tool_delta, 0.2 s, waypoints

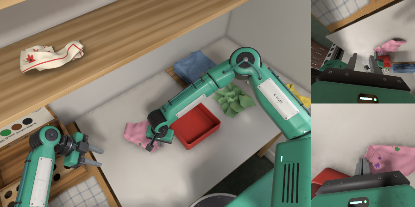R -36 923 424, 0 100 -1, -96 0 27, 2. L -263 757 299, 59 81 0, 0 0 100, 38. Base. Camera 938, -5 81 58, 100 7 0

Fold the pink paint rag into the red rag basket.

R499499500500500500498 L500500500 B500500500
